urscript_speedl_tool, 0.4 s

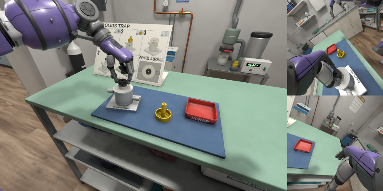R 249 109 97, 0 100 0, 73 0 68, 96, tips 15 -12 123, 21 106 124, 4 106 125, -13 107 122. L -76 210 410, 1 100 0, -97 1 23, 16, tips 15 -25 124, 15 -67 126, 6 -43 74, -10 -40 66. Head 22 34. Camera 326, 0 56 83, 100 0 0

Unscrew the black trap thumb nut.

speedl(in_tool([0.000, 0.000, 0.000, 0.00, 0.00, 0.00]), a=5) # right
rq_move(0) # right
set_thumb([0.000, 0.000, 0.000]) # right
set_index([0.000, 0.000, 0.000]) # right
set_middle([0.000, 0.000, 0.000]) # right
set_ring([0.000, 0.000, 0.000]) # right
speedl(in_tool([0.000, 0.002, -0.001, -0.01, 0.00, -0.86]), a=5) # left
rq_move(255) # left
set_thumb([0.001, -0.018, -0.006]) # left
set_index([0.003, 0.018, -0.007]) # left
set_middle([0.000, 0.000, -0.007]) # left
set_ring([0.000, -0.001, -0.005]) # left
set_head([0.00, 0.00])
